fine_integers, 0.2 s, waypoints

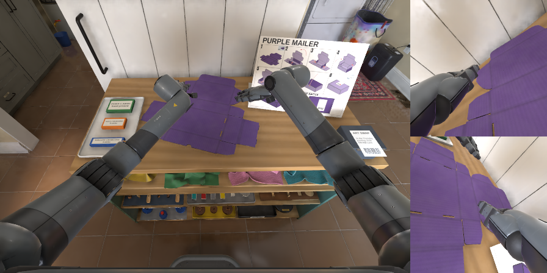R 676 -204 918, -6 -4 -100, 80 60 -7, 27, tips 58 103 74, 33 140 100, 6 153 101, -22 144 97. L 751 113 896, 14 1 -99, -99 -4 -14, 28, tips 58 -103 74, 33 -142 98, 6 -153 101, -22 -144 97. Base. Head 0 53. Camera 125 0 1464, 61 0 -80, 0 -100 0
67614,-20392,91818,-13894,-27780,991,2676,5799,10324,7401,3295,13993,10018,560,15308,10114,-2188,14431,9701,75072,11286,89584,-21872,21073,-1392,2795,5784,-10300,7430,3320,-14189,9792,560,-15300,10113,-2185,-14408,9737,0,0,0,-2,9194

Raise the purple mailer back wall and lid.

67740,-19590,91096,-15120,-27191,909,2712,5809,10323,7419,3378,14256,9671,560,15295,10100,-2153,14403,9732,75890,11280,87962,-21868,21077,-1398,2804,5783,-10298,7432,3310,-14410,9494,560,-15286,10099,-2155,-14423,9723,2,0,2,-9,9191
